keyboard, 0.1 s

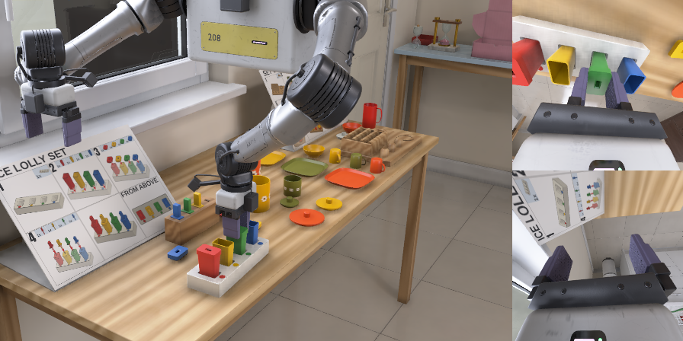R -405 412 1185, 0 100 0, 88 0 -48, 94. L -36 653 1246, 0 100 0, 48 0 88, 32. Base. Camera 747, 1 38 93, 100 -1 0

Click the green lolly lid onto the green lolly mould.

L> r1 z22
